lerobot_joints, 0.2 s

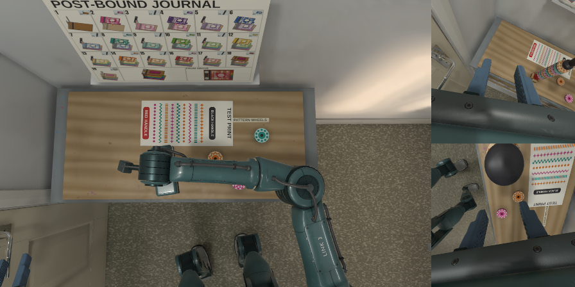R joints 96 5 -82 75 93 -102 169, 472 31 348, -1 -3 -100, 99 -14 0, 49. L joints 99 96 -54 132 93 -86 -144, 368 372 502, 72 -2 -69, -3 -100 0, 37. Torso joints 452. Base. Camera 409 -63 1185, 12 -4 -99, -28 -96 1
{"right_j1.pos": 96.0, "right_j2.pos": 4.8, "right_j3.pos": -81.6, "right_j4.pos": 75.3, "right_j5.pos": 93.4, "right_j6.pos": -101.8, "right_j7.pos": 169.1, "right_grip.pos": 45, "left_j1.pos": 99.0, "left_j2.pos": 96.3, "left_j3.pos": -54.2, "left_j4.pos": 131.7, "left_j5.pos": 93.1, "left_j6.pos": -85.8, "left_j7.pos": -144.4, "left_grip.pos": 34, "t1.pos": 451.9, "forward.pos": 0.0, "left.pos": 0.0, "turn_left.pos": 0.0}

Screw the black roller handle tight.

{"right_j1.pos": 99.4, "right_j2.pos": 12.4, "right_j3.pos": -85.3, "right_j4.pos": 90.4, "right_j5.pos": 99.6, "right_j6.pos": -98.3, "right_j7.pos": 168.7, "right_grip.pos": 45, "left_j1.pos": 98.7, "left_j2.pos": 96.7, "left_j3.pos": -54.5, "left_j4.pos": 132.0, "left_j5.pos": 92.8, "left_j6.pos": -85.3, "left_j7.pos": -144.4, "left_grip.pos": 34, "t1.pos": 453.6, "forward.pos": 0.0, "left.pos": 0.0, "turn_left.pos": 0.0}
